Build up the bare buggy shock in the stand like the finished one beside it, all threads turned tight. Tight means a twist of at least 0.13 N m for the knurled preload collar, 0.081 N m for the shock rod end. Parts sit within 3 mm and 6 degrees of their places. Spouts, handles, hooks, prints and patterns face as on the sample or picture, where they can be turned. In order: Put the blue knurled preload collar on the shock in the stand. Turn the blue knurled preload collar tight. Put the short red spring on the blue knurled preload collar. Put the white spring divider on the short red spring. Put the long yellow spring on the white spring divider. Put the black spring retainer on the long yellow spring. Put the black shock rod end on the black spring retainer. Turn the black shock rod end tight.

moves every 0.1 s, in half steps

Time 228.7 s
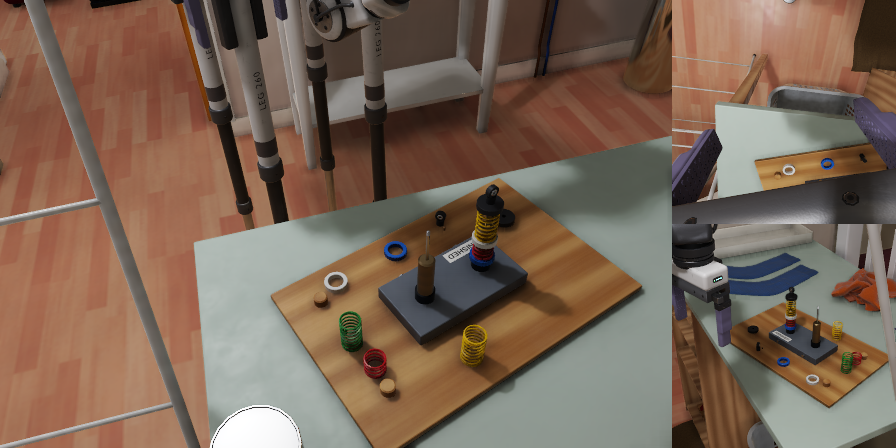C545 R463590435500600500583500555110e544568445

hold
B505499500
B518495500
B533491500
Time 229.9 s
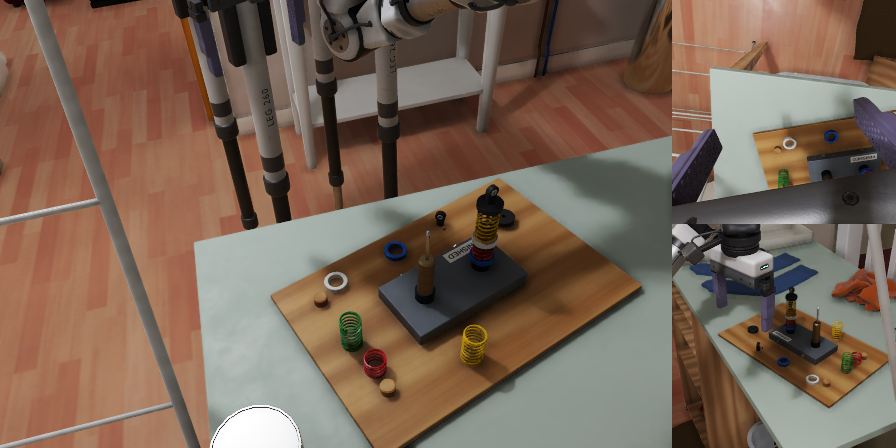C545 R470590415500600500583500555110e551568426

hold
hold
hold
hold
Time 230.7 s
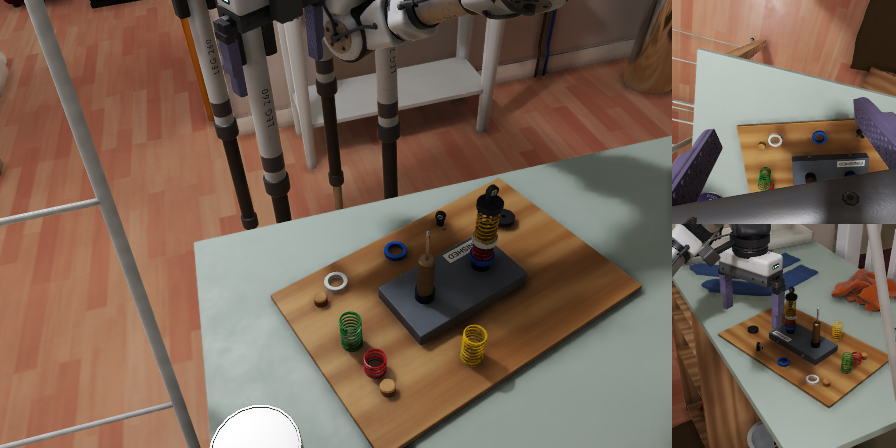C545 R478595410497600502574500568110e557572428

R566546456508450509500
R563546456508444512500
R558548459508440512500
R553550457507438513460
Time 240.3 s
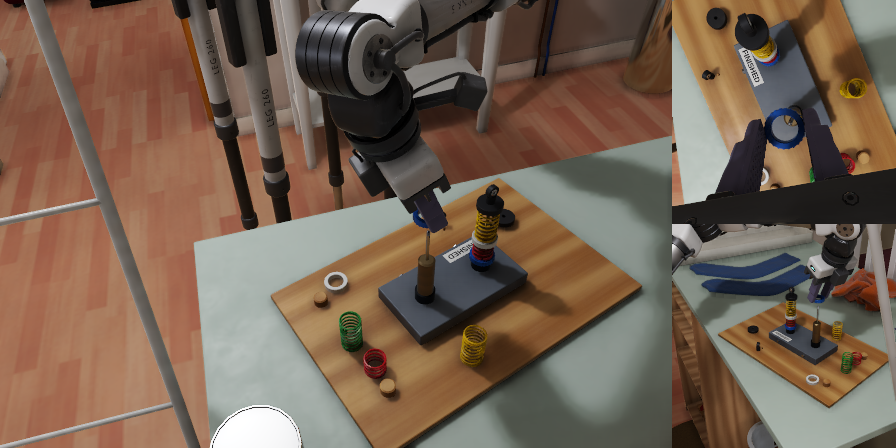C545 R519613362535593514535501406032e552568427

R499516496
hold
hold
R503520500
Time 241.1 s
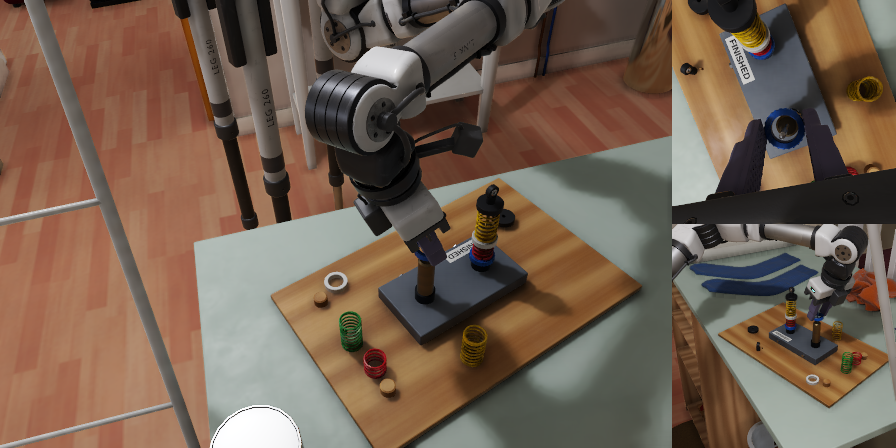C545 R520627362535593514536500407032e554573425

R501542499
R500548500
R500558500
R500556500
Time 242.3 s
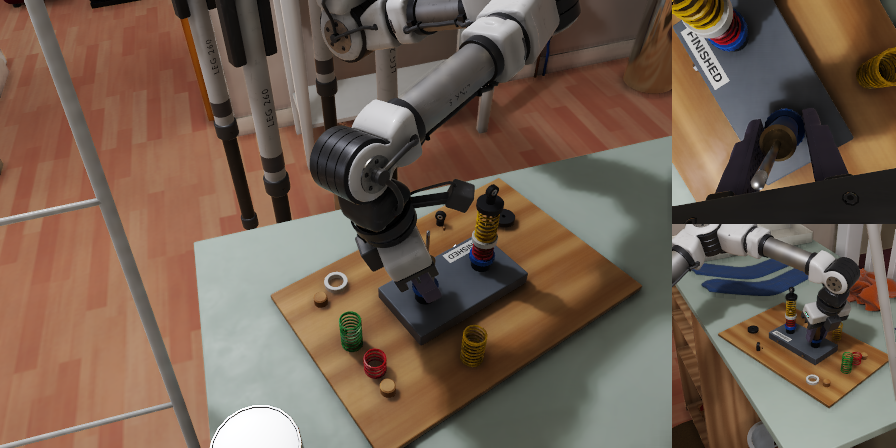C545 R520643362537593506515500401032e558580424

R500502500499580501500
R500502500500590500500
R500502500500594500500
R500502500500598500500e556540541
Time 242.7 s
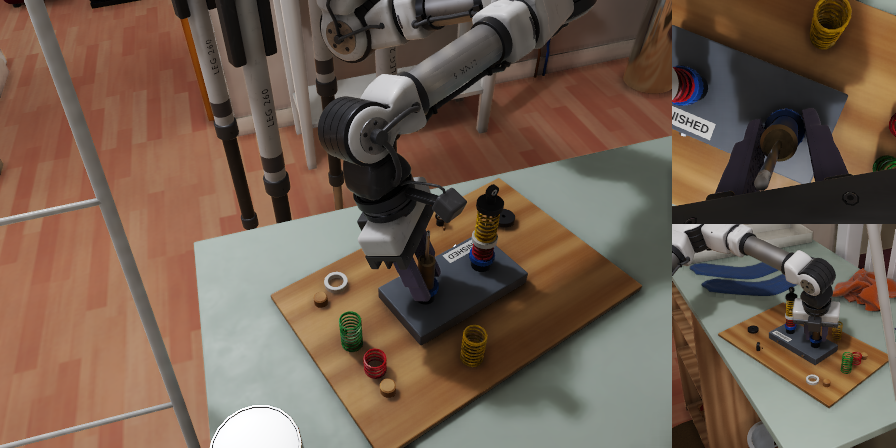C545 R520643361532593481450500414032e566579432

R500500500500596500500e558558541
R501500501500580500500
R500500503501562499510
R500500503501538499509
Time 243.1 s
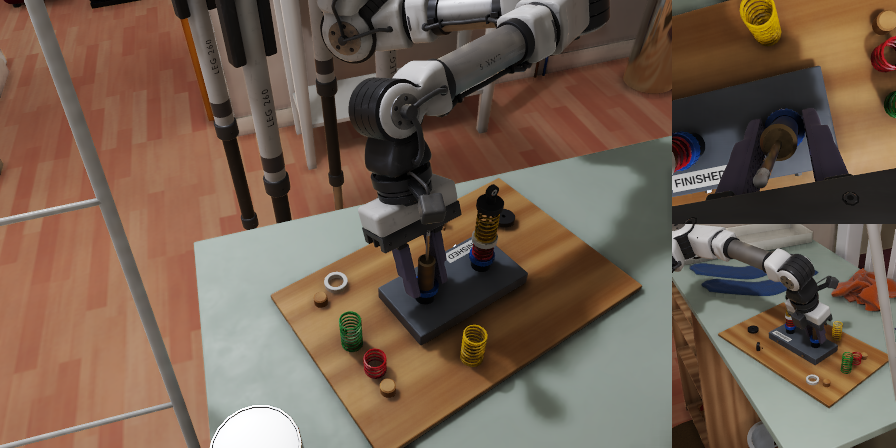C545 R519643361518593467412500453032e575588440

R503500503500518500500
R503500503
R499500501501502501500
hold
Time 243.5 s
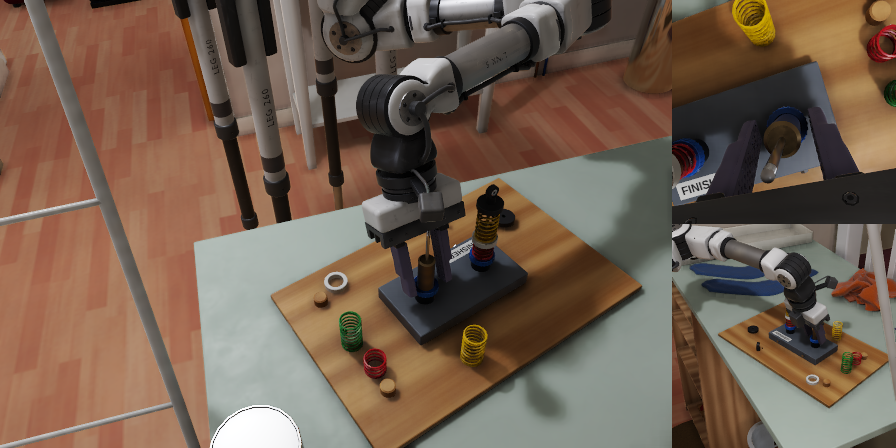C545 R519643361515593466410499457041e577589442

R500500500
hold
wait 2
R499500499501480499500
R499500499501456499500e478488471
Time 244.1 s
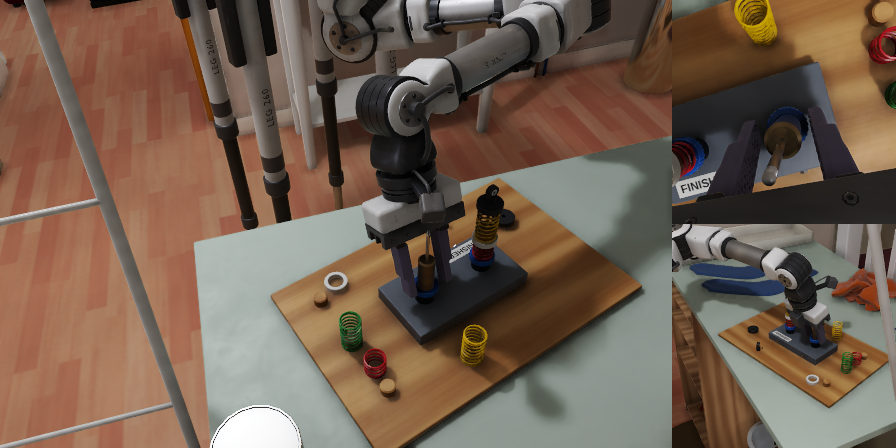C545 R520643361518593468412500452041e576589440

R500500500500436500500
R501502501500420500500
R501500501500410500500
R501500501500406500500
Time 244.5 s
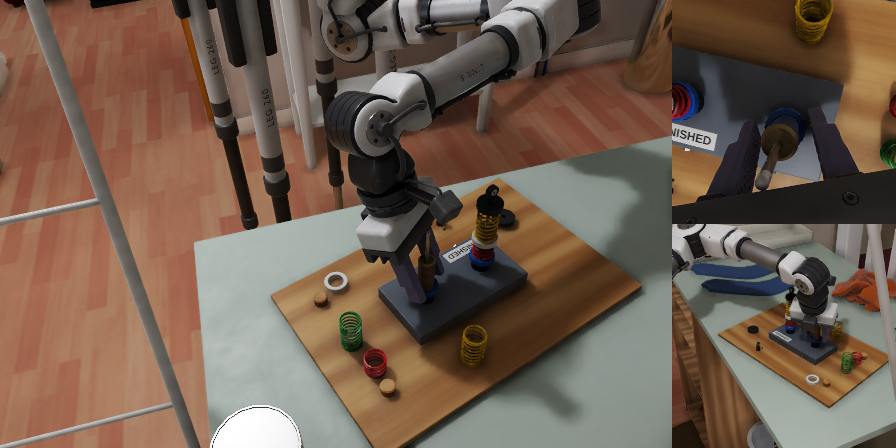C545 R520643361532593482452500412041e568585431

R503500503501404499500
R500498503501404499500
R500498503500418500500e474510470
R500500503500438500485
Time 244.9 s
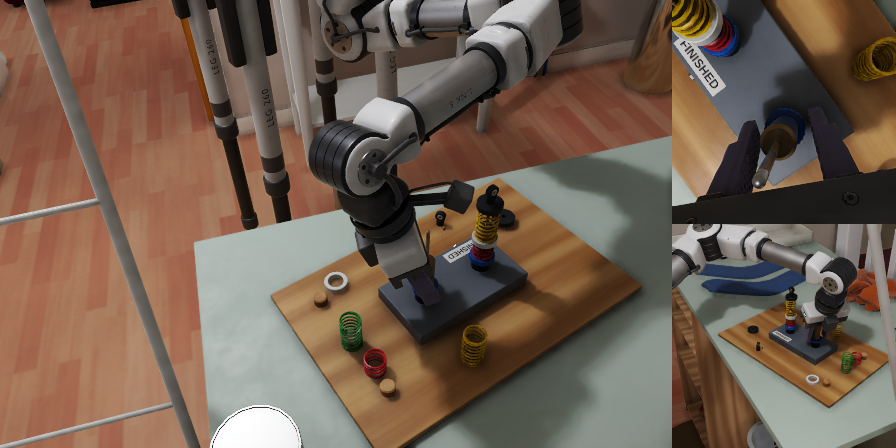C545 R520642362537593507518500402041e560585423

R500502500500462500500
R500500500500482500500
R500500500500494500500
R500500500
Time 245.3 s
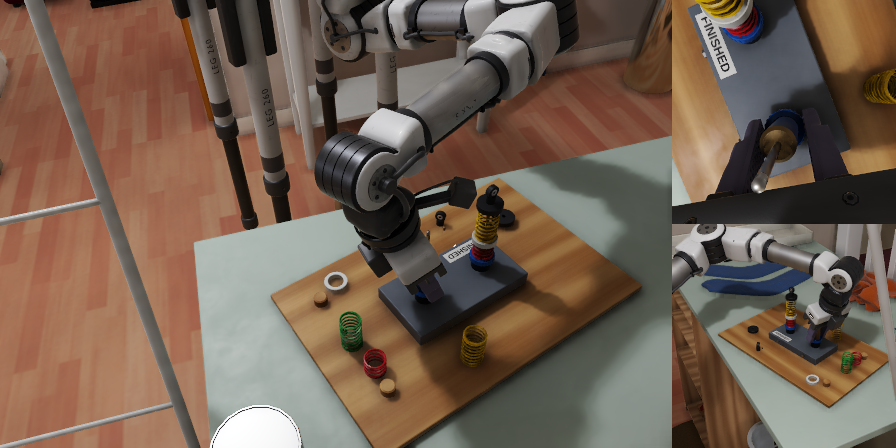C545 R520643362535593514536500407032e559586422

hold
R500500500500500500493
R500500500500500500504
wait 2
R500500500500520500500
R500500500500544500500
R499500499500566500500
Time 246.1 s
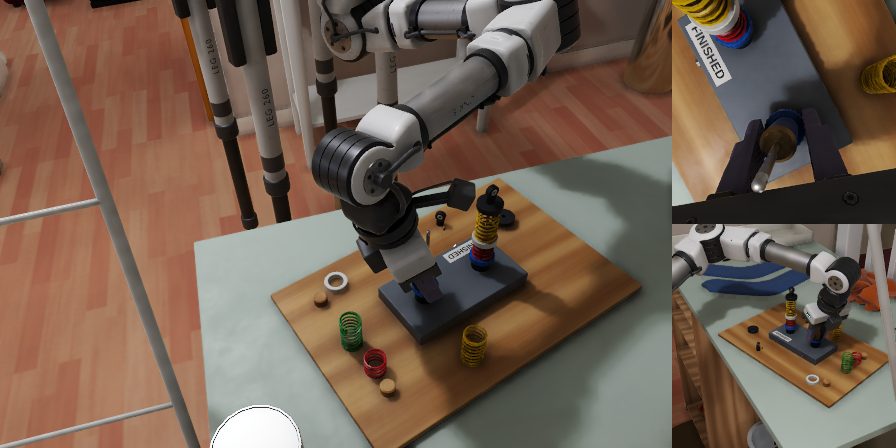C545 R520643362537593508521500402032e560585423

R499500499500580500500
R499500499499590501500
R499500499499594501500
R499500499500596500500
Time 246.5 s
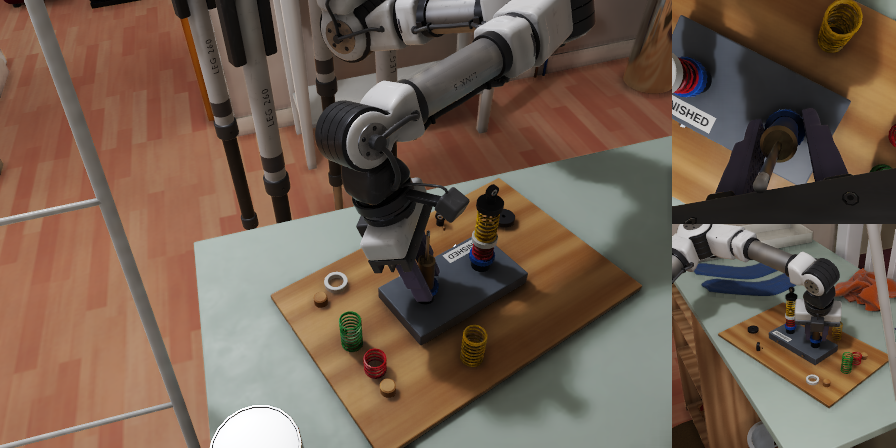C545 R520643361534593484458500409032e567585430

R497500500500596500500
R497500500500582500500
R499500501500562500510
R499500501500538500509
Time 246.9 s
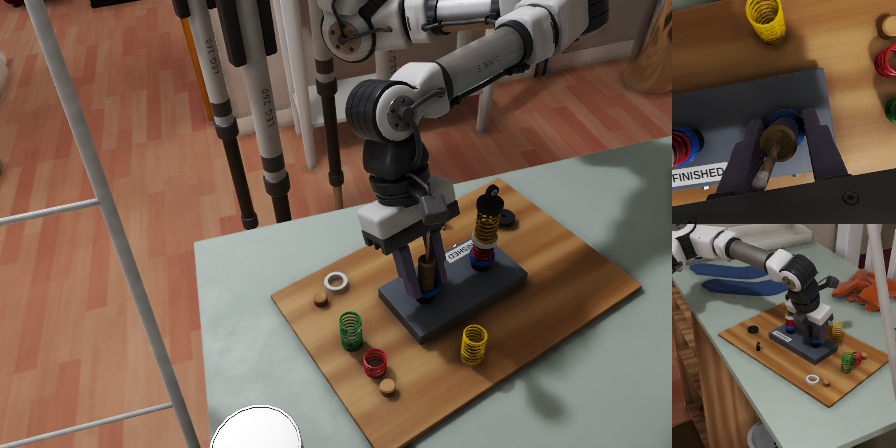C545 R519643361519593468414500450032e575589439

R500500503500516500500
R501500501500486500500
R501500501501460501500
R500500500501436501500
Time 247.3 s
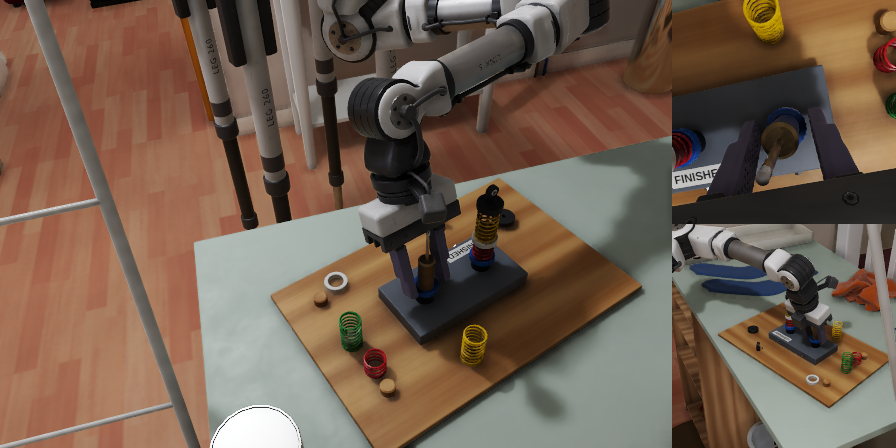C545 R519643361521593469417500444041e575588439

R501500501500420500500
R501500501500410500500e456488451
R501500501500404500500
R501500501501404499500
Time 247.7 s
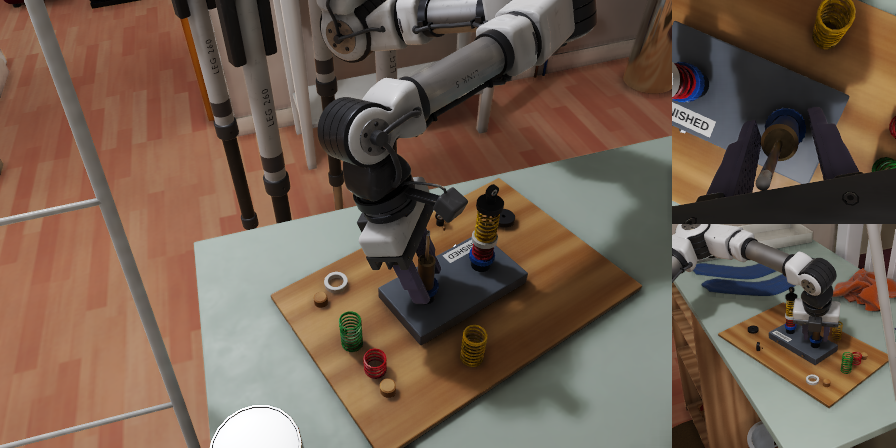C545 R520643361535593488469500405041e566585429

R500500503501406499500
R500500503500420500500
R500500503500438500485
R500500500500460500500
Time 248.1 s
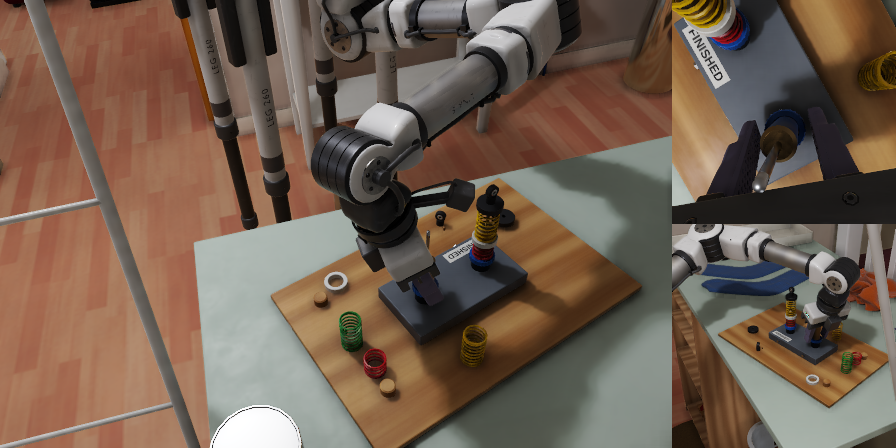C545 R520643362536593511528500404041e559585422

R500500500500482500500
R500500500500494500500
hold
hold
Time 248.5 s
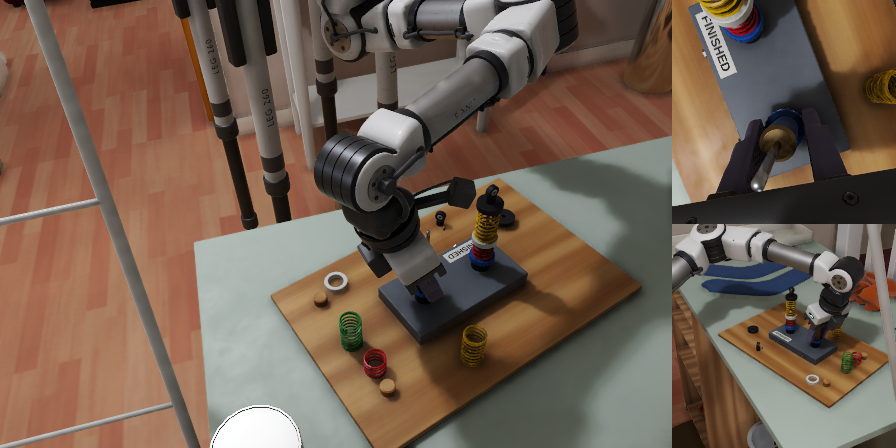C545 R520643362535593514537500407031e558585422

R500500500500502500494
hold
R500500500500500500500
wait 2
R500500500500520500500
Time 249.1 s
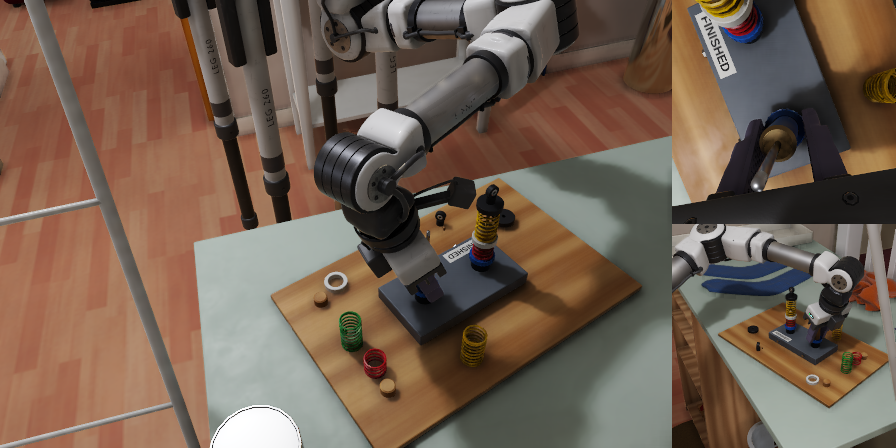C545 R520643362535593513535500406031e558585422

R500500500500544500500
R501500499500564500500
R501500499500580500500e532506528
R499500499500590500500
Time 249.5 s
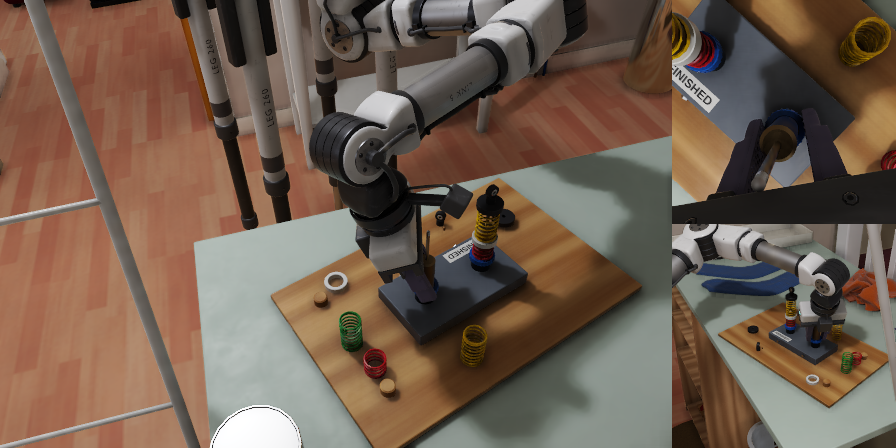C545 R520643361537593494483500401031e563585426

R499500499499594501500
R499500499499596501500
R499500499500594500500
R497500500500580500500
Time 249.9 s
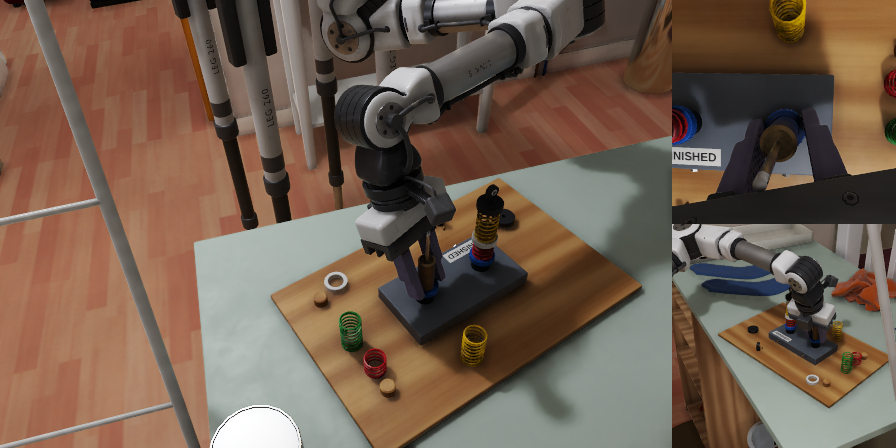C545 R519643361524593471423500436031e572587435

R499500501500562500510
R499500501500540500500
hold
R500500503500486500500
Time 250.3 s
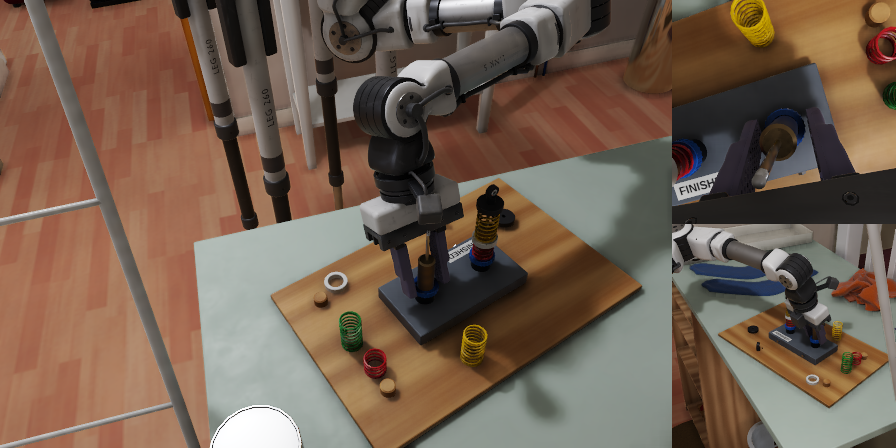C545 R519643361517593467411500455041e577590440

R501500501500460500500
R503500500501436501500
R501500501501418501500
R501500501500410500500
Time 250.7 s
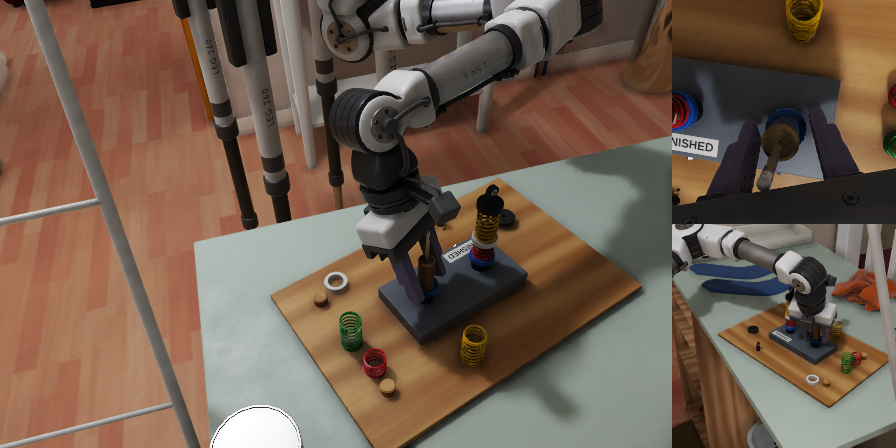C545 R520643361531593479444500417041e571586434

R501500501501406499500
R500500503501402499500
R500500503500404500500e463504461
R500500503500420500500
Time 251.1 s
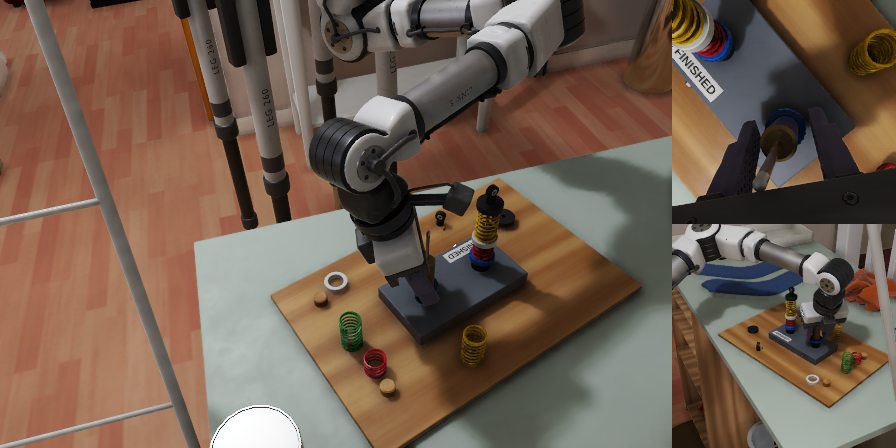C545 R520643362537593505512500401041e561585424

R500500503500438500484
R500500500500462500500
R500500500500482500500e492490497
R500500500500494500500
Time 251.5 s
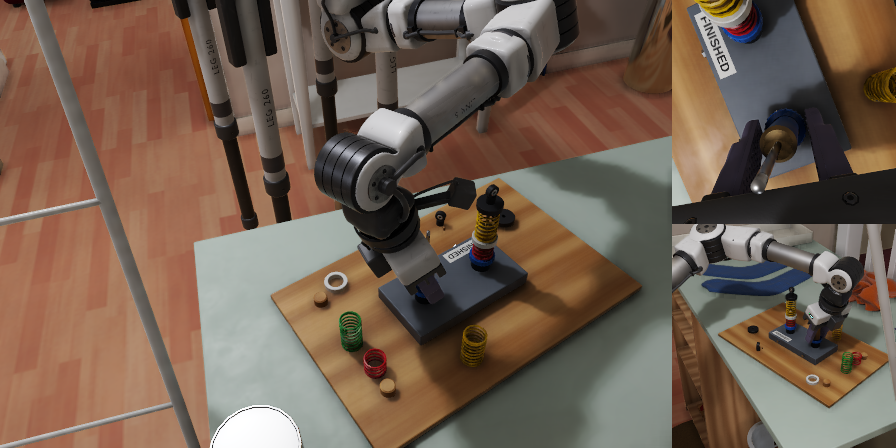C545 R520643362535593514536500407031e558585422

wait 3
R500500500500500500494
hold
hold
R500500500500520500500
R500500500500544500500
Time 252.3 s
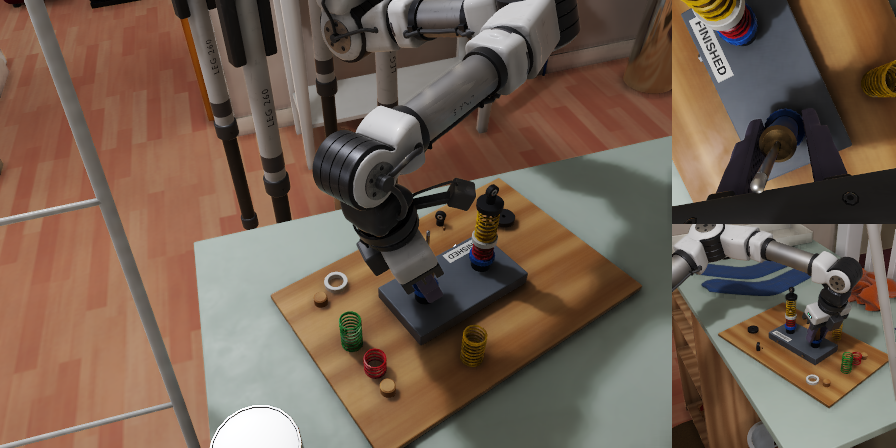C545 R520643362536593510526500404031e559584422

R501500499500564500500
R500500497500580500500
R499500499500590500500
R499500499500594500500
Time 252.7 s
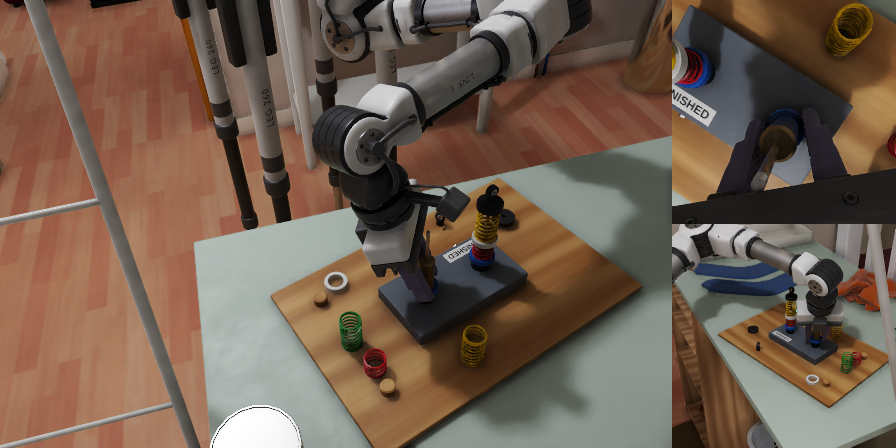C545 R520643361535593488466500406031e564583428

R499500499499596501500
R499500499499594501500
R497500500500580500500
R499500501500562500510
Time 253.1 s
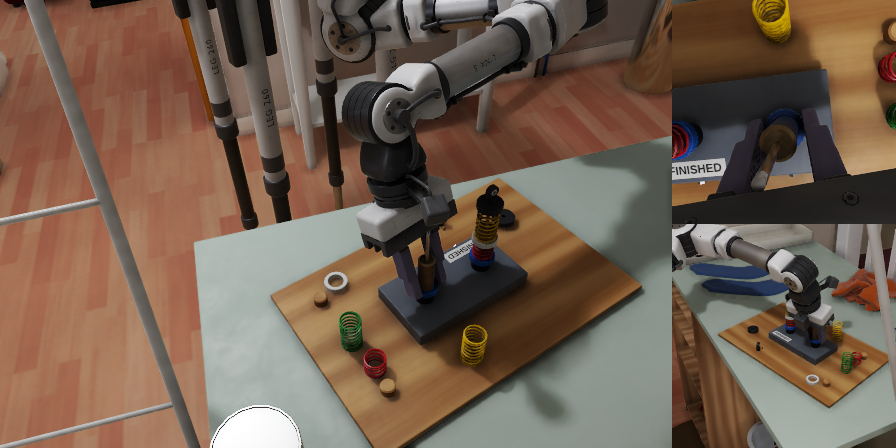C545 R519643361521593469416500445031e574586438

R499500501500540500500
hold
R501498501500486500500
R501500501500460500500
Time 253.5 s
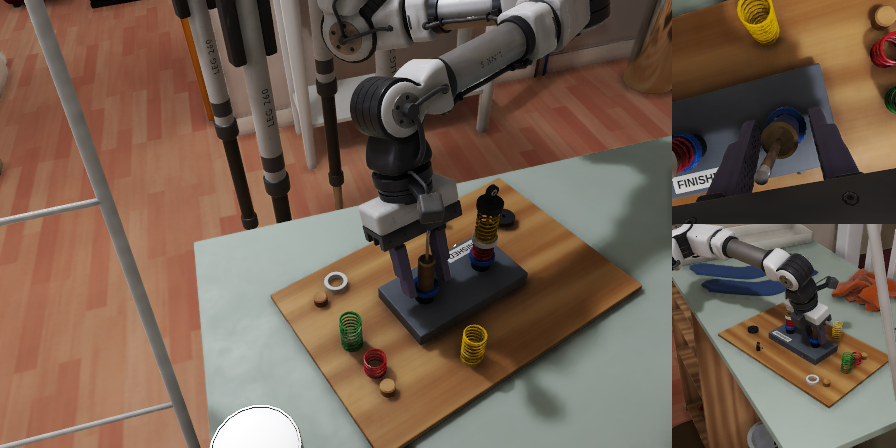C545 R519643361520593468414500449041e576587440

R500502500501436501500
R500500500501418501500
R501500501500408500500
R503498503500406500500
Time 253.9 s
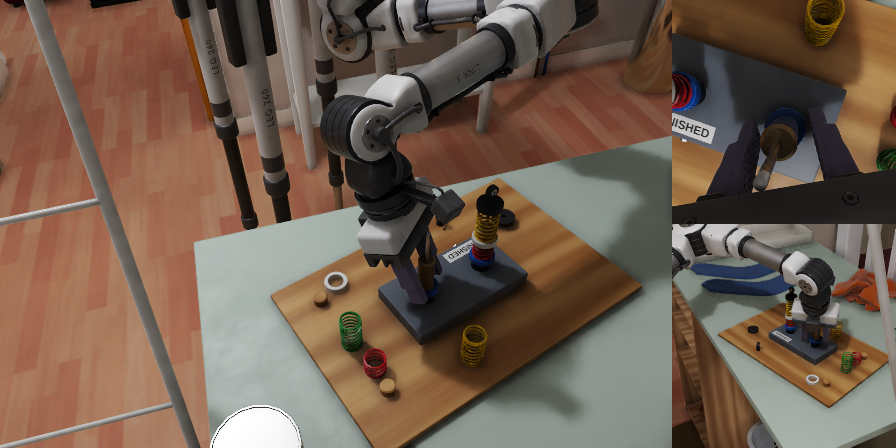C545 R520643361534593485460500408041e567583432

R503500503500404500500e460502455
R501500501501406499500
R499500501501420499500
R499500501500438500484
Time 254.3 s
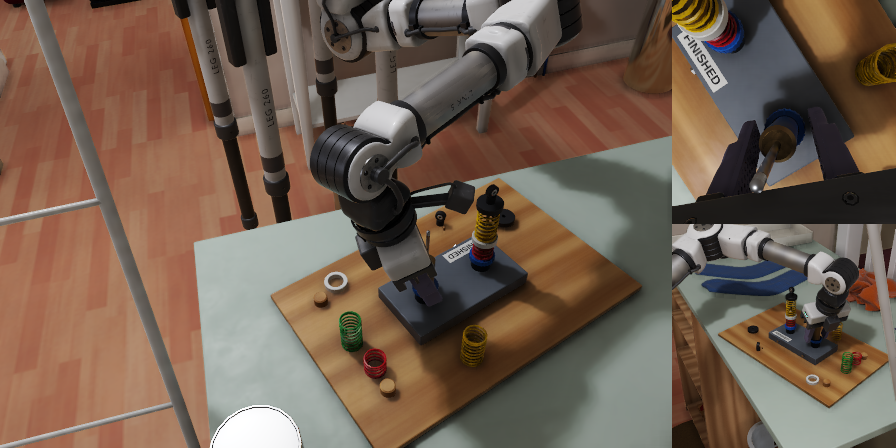C545 R520643362536593509523500403041e560583423

R499500501500460500500
R501500501500480500500
hold
R500500500
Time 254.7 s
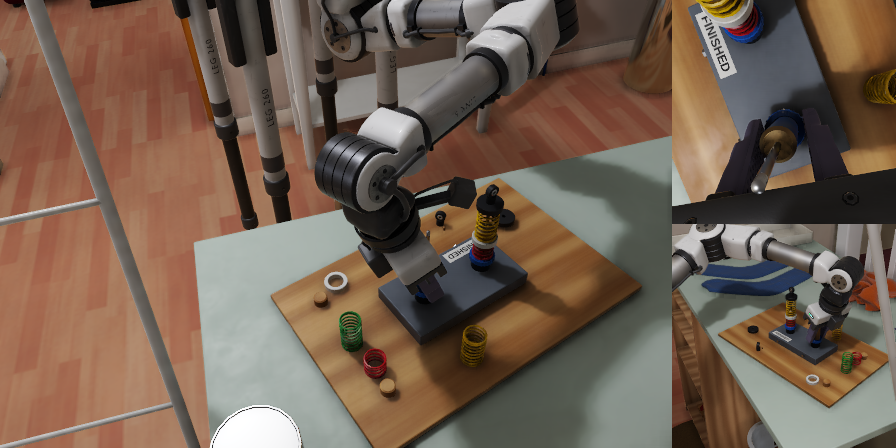C545 R520643362535593514537500407032e558584422

hold
hold
R500500500500500500493
R500500500500500500504
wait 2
R500500500500520500500
R499500499500544500500
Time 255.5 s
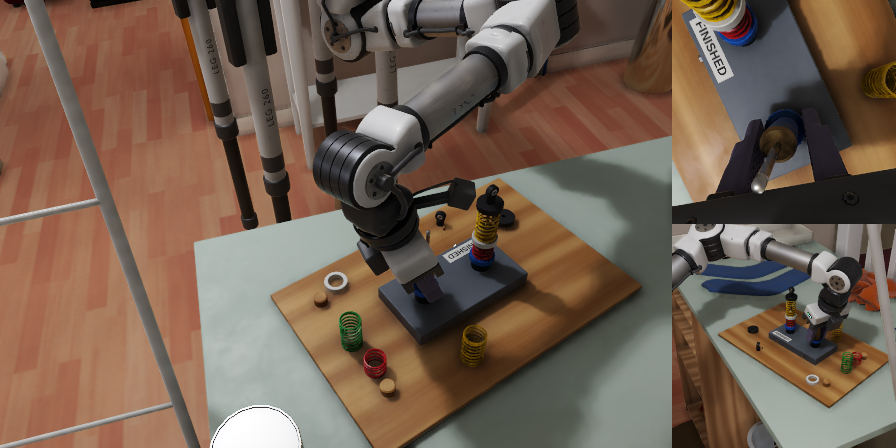C545 R520643362536593510526500404031e559583422

R499500499500566500500
R499500499500580500500
R499500499500590500500
R499500499499594501500
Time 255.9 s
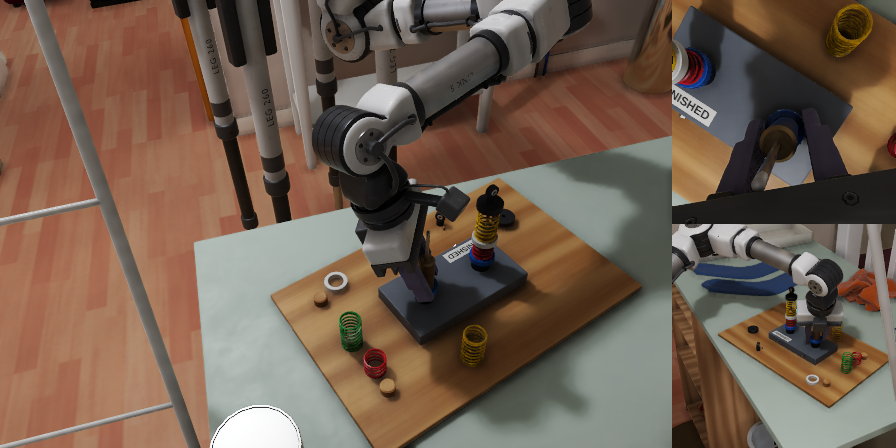C545 R520643361536593487466500406031e564583428

R499500499499596501500
R497500500500594500500
R497500500500582500500
R499500501500564500510
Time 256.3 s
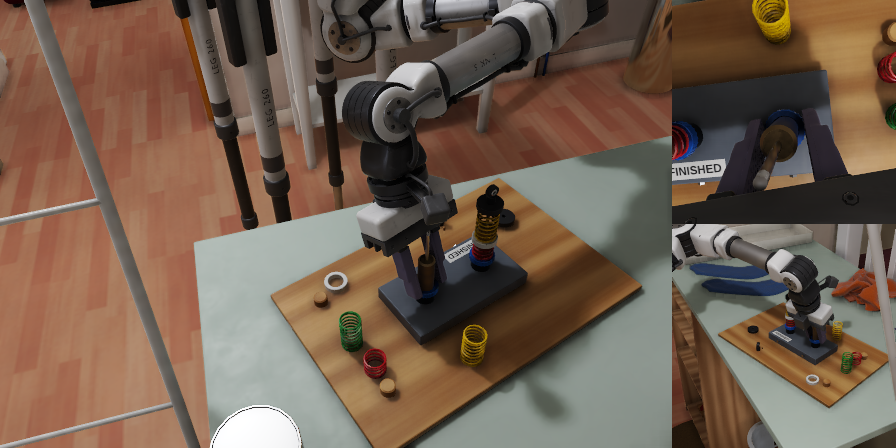C545 R519643361520593468416500446031e574586438

R499500501500538500509
R499500501501514501500
R500500503503486500500
R501500501503460500500
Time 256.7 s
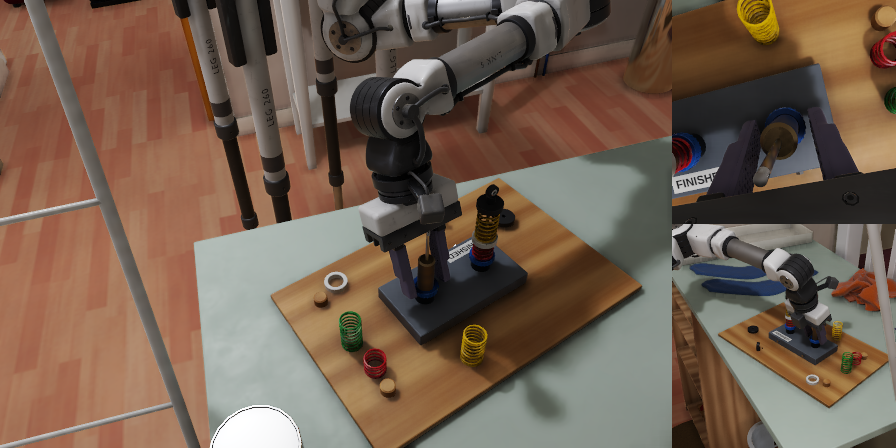C545 R519643361520593468415500448040e575587440

R503500500500436500500e471488464
R501500501500420500500
R501500501500410500500
R500500503500406500500
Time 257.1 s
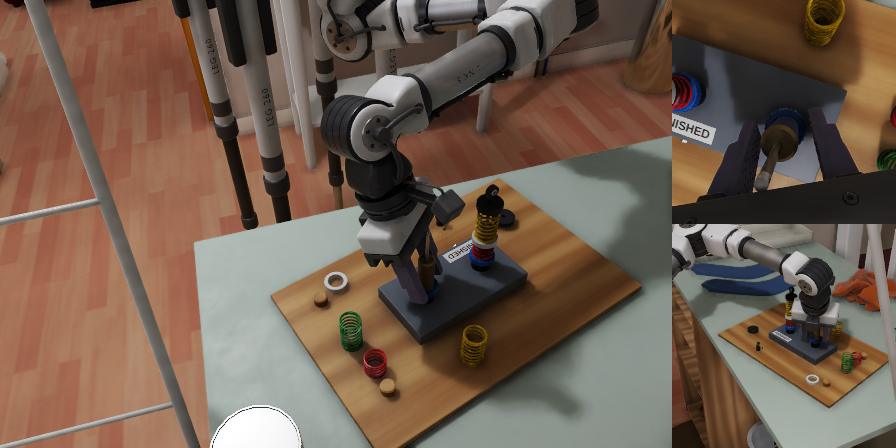C545 R520643361534593485460500408040e568584431

R500500503500404500500
R500500503500406500500
R501500501500418500500
R501500501500436500485
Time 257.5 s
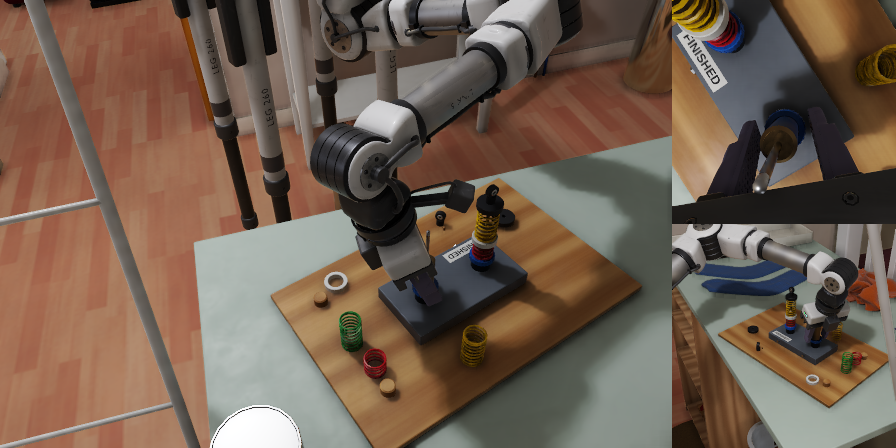C545 R520643362536593509524500403040e560583424

R499500501500462500500
R500500500500482500500
R500500500
hold
hold
R500500500500500500493
hold
R500500500500500500504
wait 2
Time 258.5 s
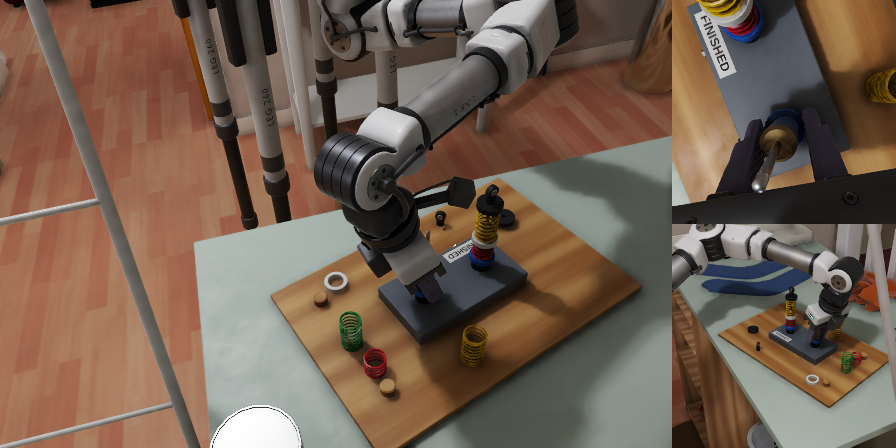C545 R520643362535593513536500407032e558583422

R500500500500520500500
R500500500500544500500
R501500499500564500500
R501500499500580500500
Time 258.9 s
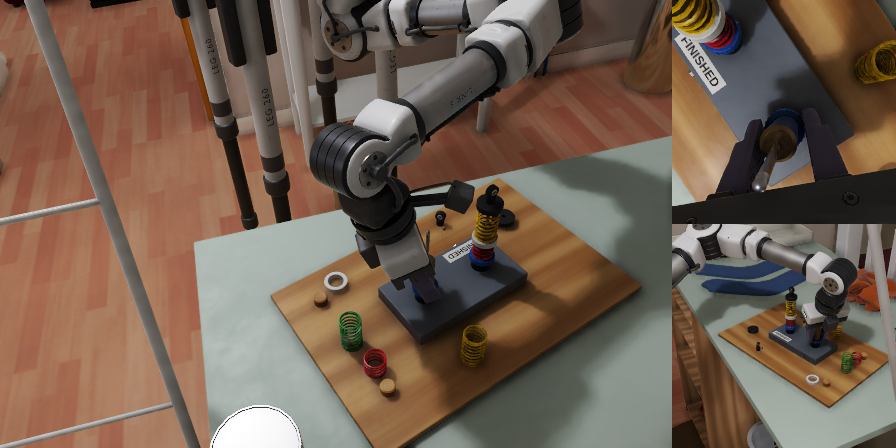C545 R520643362537593503508500400032e560583425

R500500497500590500500e537510533
R499500499500594500500
R499500499500596500500
R499500499500594500500
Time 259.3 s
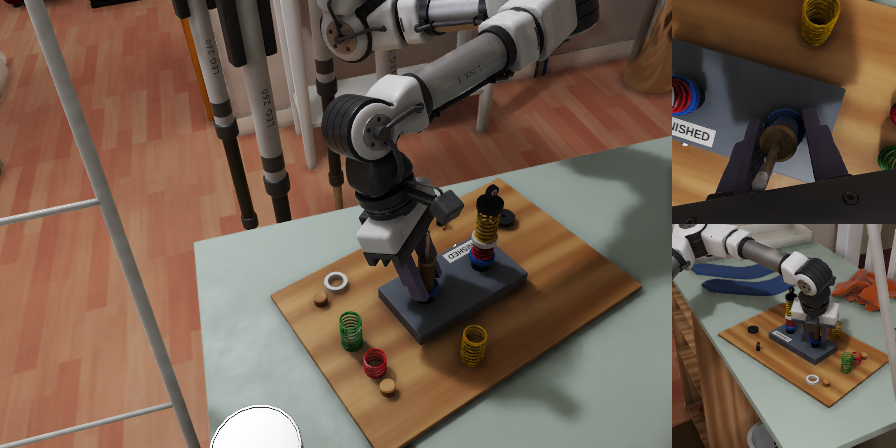C545 R520643361530593478442500419032e569585433

R499500499500580500500
R499500501500562500510
R499500501500540500509
hold
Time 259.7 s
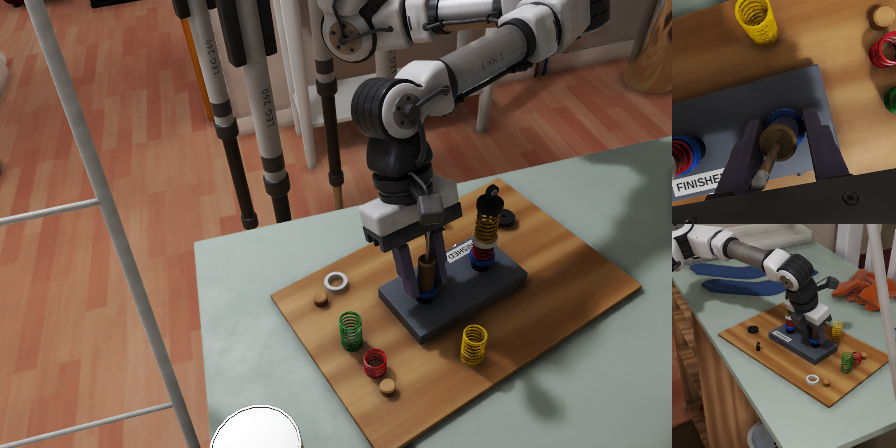C545 R519643361517593467411500455040e576589441

R501500501500486500500
R501500499500460500500
R501500499500436500500
R501500501501418501500
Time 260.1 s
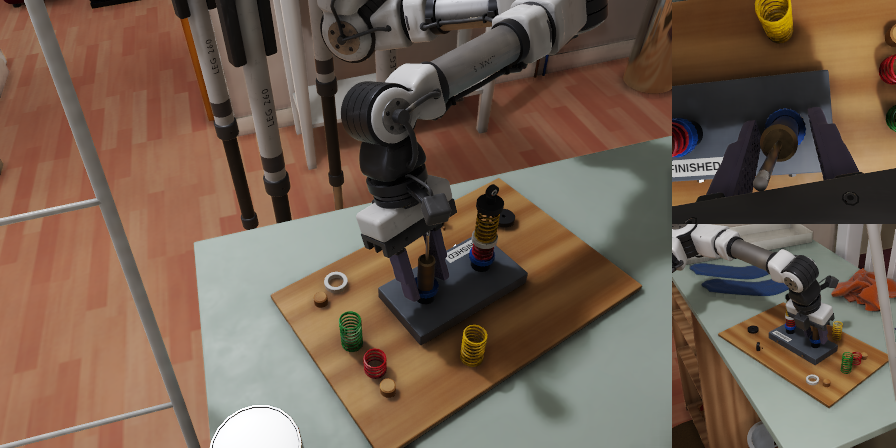C545 R520643361525593472425500433041e572586437

R501500501500410500500
R501500504500406500500
R501500504500402500500
R500500503500404500500
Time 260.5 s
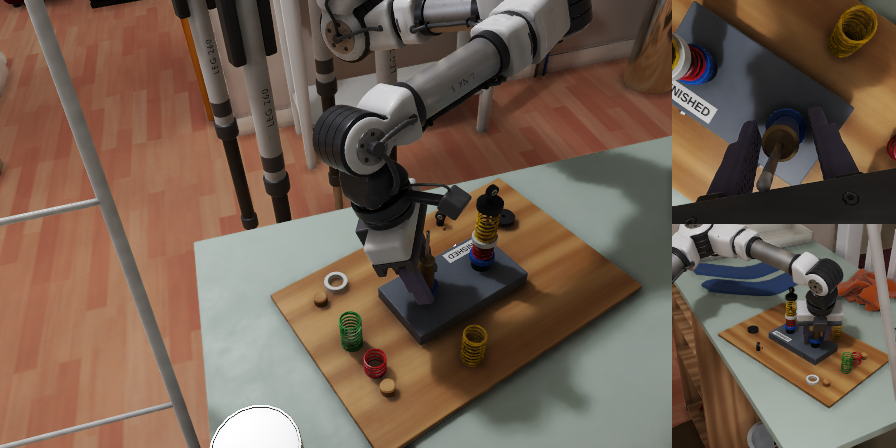C545 R520643362537593495487500401041e563583427

R499500501500420500500
R499500501500438500485e482510478
R500500500500462500500
R500500500500482500500
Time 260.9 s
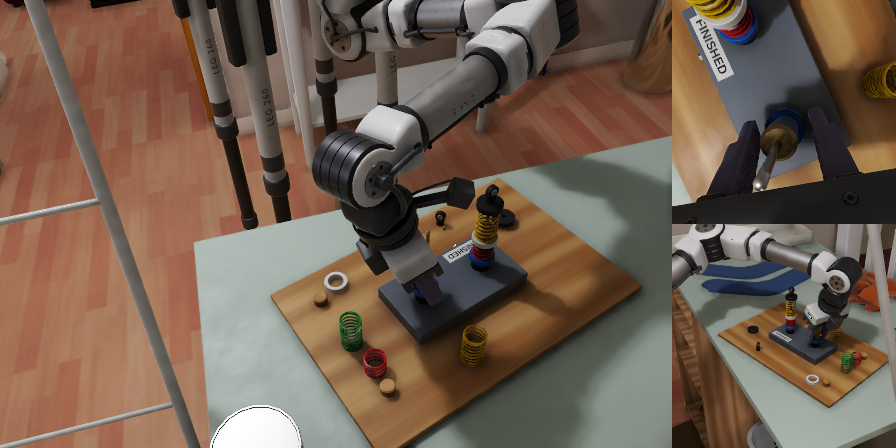C545 R520643362535593512534500406041e559584422

hold
hold
R500500500500500500500
R500500500500500500493
R500500500500500500504
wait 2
R500500500500520500500
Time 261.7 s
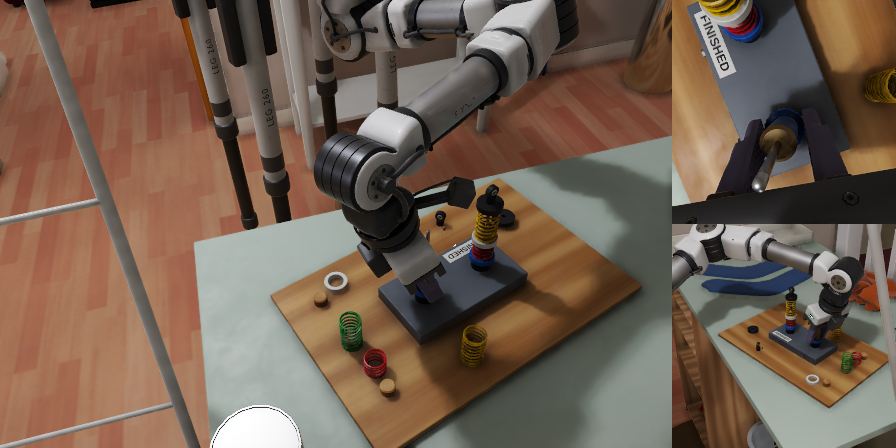C545 R520643362535593513536500407032e558584422

R501500499500544500500
R501500499500564500500
R501500499500580500500
R500500497500590500500
